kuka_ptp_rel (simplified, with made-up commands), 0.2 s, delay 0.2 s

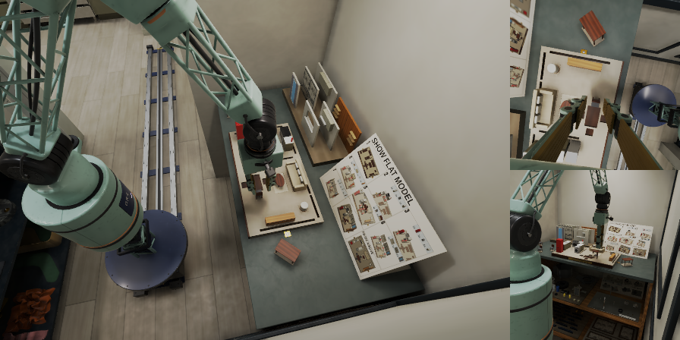R joints 16 33 117 0 29 76, 673 -185 145, 2 -1 -100, -100 3 -2, 43. Torso joints 176. Base. Camera 540 -605 949, 14 52 -84, 96 -28 -1

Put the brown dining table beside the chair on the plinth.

PTP_REL {A1 3.38, A2 1.73, A3 -3.03, A4 0.24, A5 1.43, A6 -13.45}
GRIP(63.4)
